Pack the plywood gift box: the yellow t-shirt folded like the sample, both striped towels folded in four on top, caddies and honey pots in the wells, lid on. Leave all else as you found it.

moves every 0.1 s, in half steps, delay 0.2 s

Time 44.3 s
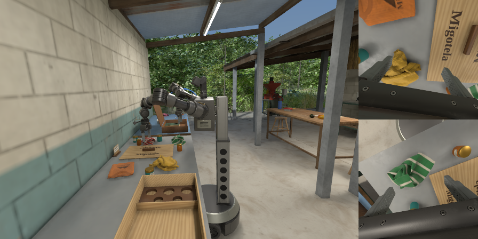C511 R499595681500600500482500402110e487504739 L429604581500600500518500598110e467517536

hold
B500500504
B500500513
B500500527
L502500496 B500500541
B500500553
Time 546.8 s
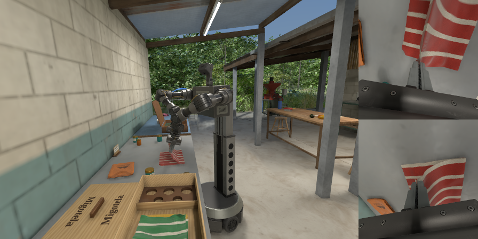C511 R470628628468593484594534507003e455523667 L475628562466593512594533506002e535530516

R462536498499500510500e490554523 L462536498499500510500
R462536498499500510500e496552520 L464536499499500510500
R470536499499500510500e496556520 L470536497499500508500
R476528498e496540518 L476528496499498508500
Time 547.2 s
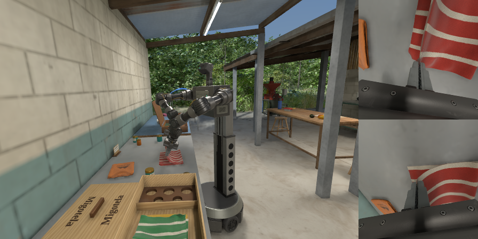C511 R462635628462591484591540507003e453533671 L467635562460591511592539506002e533537518

R484520498499500506500e497526510 L482520498499500506500
R488514499e500512502 L488512501500500504500
Re502508500 L494506499
R498502500 L498502500
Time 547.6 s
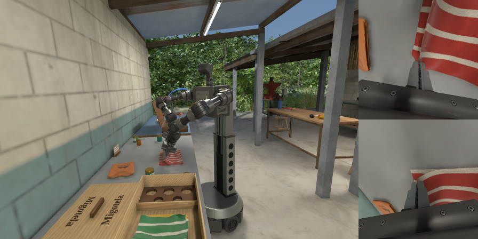C511 R458640628458589483590543507003e453539673 L463640561457589511590543506002e532541520

L500500500500500502500
hold
hold
hold
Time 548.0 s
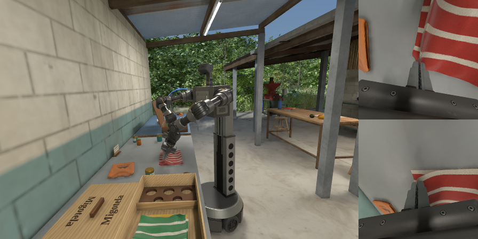C511 R458640628458589483590544507003e453539674 L463640561456589511590544506002e532542520

R500504500 L500504500
R502508500500500502500 L502508500
R504510500 L504510500500500502500
R504508500498500504500 L504510500
R504508500 L504510500500498504500
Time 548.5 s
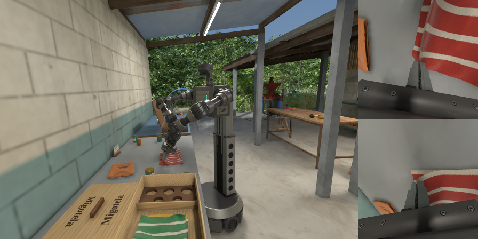C511 R458641628458589483590544507003e453540673 L463641561456589511590544506002e532543520

R504508500 L502508500
R502506500 L502506502
hold
hold
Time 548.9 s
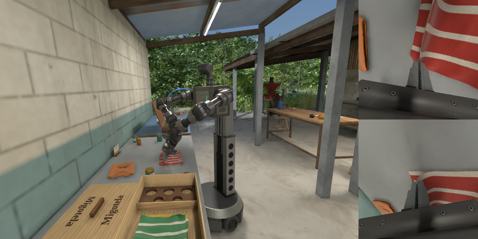C511 R459643628456588482589545506003e454542673 L464643561454588510589545507002e533544520

R500500500 L500498500
hold
hold
R500500500500500500510 L500500500500500500510
R500500500500500500509 L500500500500500500509
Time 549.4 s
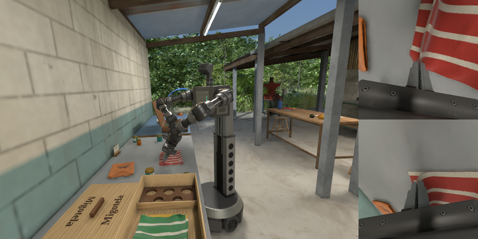C511 R459643628456588482589545506003e454542673 L464643561454588510589545507002e533544520

hold
hold
R500500500500500500511 L500500500500500500511
hold
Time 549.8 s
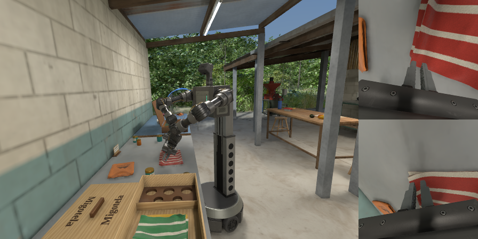C511 R459643628456588482589545506012e454542673 L464643561454588510589545507011e533544520

hold
hold
R502500500500500500511 L502500500500500500511
hold
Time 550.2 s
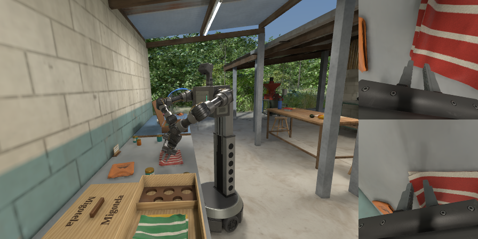C511 R459643628456588483589545506023e454542673 L464643561454588510589545507022e533544520

hold
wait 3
R504486502 L504486500500500498500
R508472505500500498503 L508472501500502496504e501470492
R515454507503500494500 L514454501501502494500e501456490
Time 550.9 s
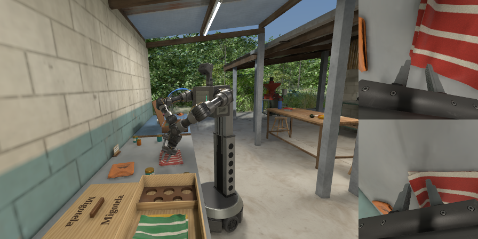C511 R459643628456588483589545506034e454542673 L464643561454588510589545507033e533544520

R519444508503502490500 L522444502499500492500e499448492
R524436506505502486500 L524436502497498486500
R524436506508502483500 L524434500496498482500
R522434504508502481500e491436507 L522434502496498478500
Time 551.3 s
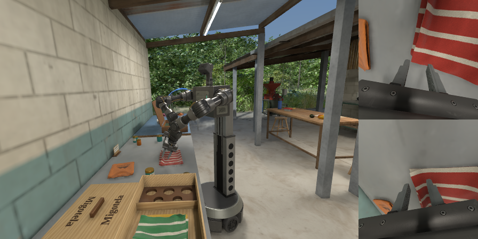C511 R462634629460590484591541506037e452533673 L467634561458590510591541507037e533535518

R520436502508502479500e495438512 L522436502496498478500
R520442502508502481500e497444512 L520444502496498480500
R518454502505502484500 L518454502498500484500
R514466501503502490500 L514464501497500488500
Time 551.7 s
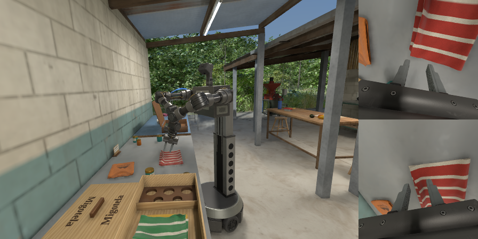C511 R466623629471595488595530507037e452524675 L471623561469595508595530507037e531526519

R510476501503502492500 L510474501499500492500
R504486500 L504486500499498494500
L500496500
hold
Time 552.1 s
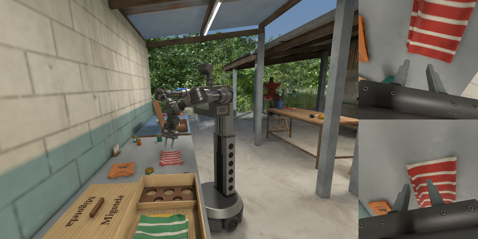C511 R469615630479597492597522507037e451517677 L474615562478597506597522507037e529518521

hold
hold
hold
R492510495502500496496 L492508503498500498495
R483520490503500494487 L481518506498500496486
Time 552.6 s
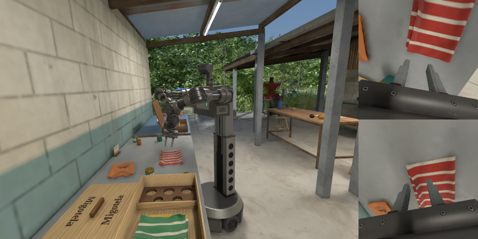C511 R469615630479597492597521507037e451517677 L474615562479598506598521507037e529518522

R469532485505500490500 L469532509497500492500
R460540482505500488484 L459542510495500489490
R456546478505500486500 L455546512495500487500
R456546478505500488494 L453546514495500487494
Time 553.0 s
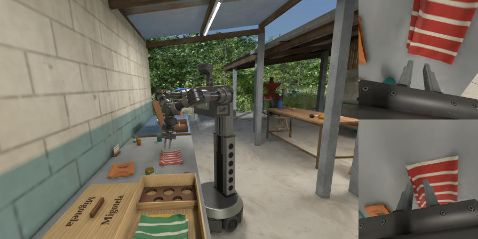C511 R464620627485599495599516507014e451522677 L469620563484599504598516507014e523522528

R458546478505500488500 L455544512495500487500
R458546480505500488495 L455546512495500487495
R458548482505500488500 L455548510497500488500
R457548484503500490500 L453548510499500490500
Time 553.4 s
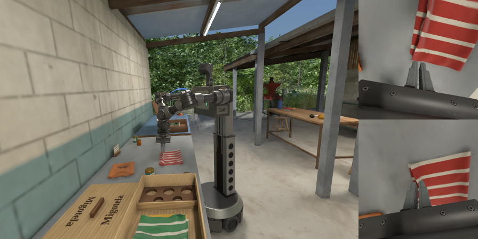C511 R456628623492600498599508508000e451527676 L461628565492600501599508507000e515527538

R461550486501500492500 L459550506499500492500
R465552489499500492500e512534479 L465552505499500494500
R477548492 L476548504
R488542495 L486542501
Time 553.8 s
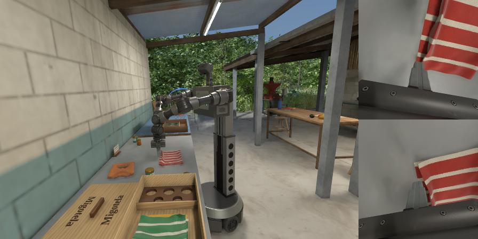C511 R448639620500600500600500508000e454537671 L452639567499600500600501506000e506539558

R498532498 L494534499
R500524500 L500524500500500500500
R500512500 L500512500
hold
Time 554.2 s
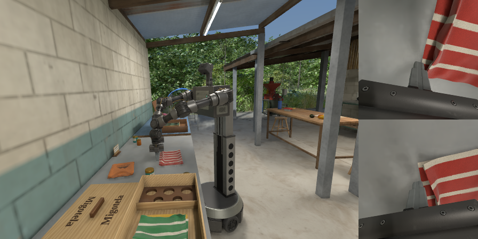C511 R446646619501600500600499508000e455541669 L450646567500600500600500506000e505546564

L500500500
hold
hold
R502500498 L502500498
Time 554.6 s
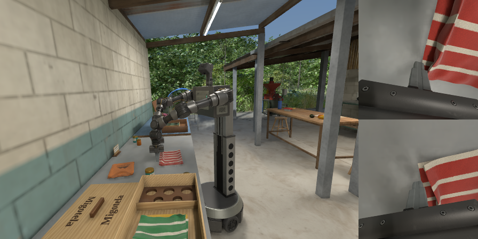C511 R446647619500600500600500508000e456542669 L450647567500600500600500506000e505546565

R506500501 L504500500
R510500501 L508500501
R514500501 L512498499500498500500
R514500499 L516500500
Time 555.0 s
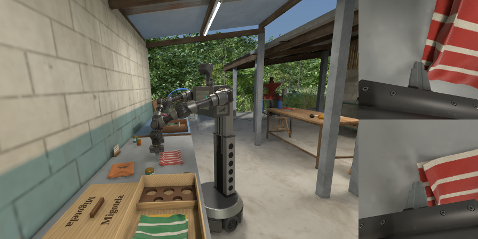C511 R447647619500600500600500508000e455542669 L451647567500600500600500507000e505546564

R514500501 L514500501
R514500501502502500500 L514500501
R514500501 L514500501
R514500501 L516500502
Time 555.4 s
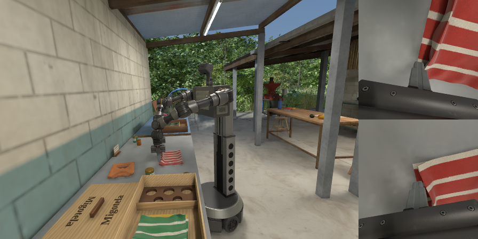C511 R450647620500600500600500507000e455542669 L453647567500600500600500507000e506545560

R514500501 L514502499
R514502501 L514502501
R514502501 L514502501
R514504501 L514502501
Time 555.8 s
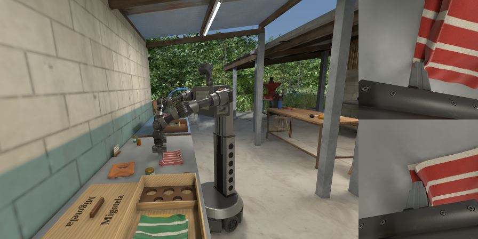C511 R452647620500600500600500507000e455542669 L456647567500600500600500507000e507544556

R514504501 L512504501
R512506501 L512506501
R510506501 L512508501
R510508501 L512510501
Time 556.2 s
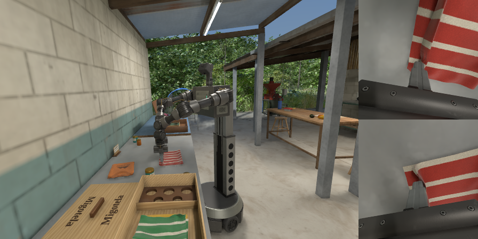C511 R455648620500600501600500507000e456543669 L458648568500600500600500507000e508544554

R510508499 L510510501
R510508499 L508508501
R506508501 L506508501
R504508500 L506508501
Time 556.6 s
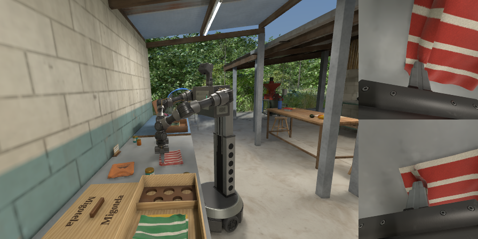C511 R457649620500600500600500507000e456544669 L460649568500600500600500507000e509545552

L504506500
R502502500
hold
hold
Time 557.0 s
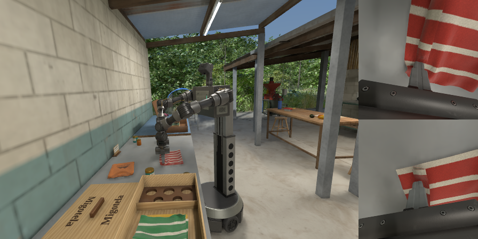C511 R457651620500600500600500507000e456545669 L461651568500600500600500507000e509546552

hold
R496498502 L496498500
R492496501 L492496499
R488492501 L488494499
R486490499500498502500 L486492501
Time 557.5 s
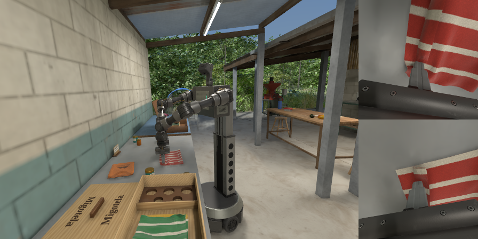C511 R457650620500600500600500507000e456545669 L461650568500600500600500507000e509545553

R486488499 L486488499
R486488499 L486486499
R488488501 L486486499
R488486499 L486488501
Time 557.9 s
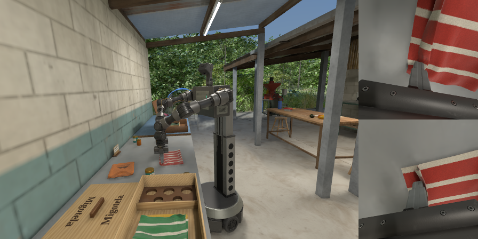C511 R454649620499600500600501508000e456544669 L458649567500600500600500507000e508545555

R488484499 L488486501
R488484499 L488484499
R488484499 L490484499
R490486499 L490484499
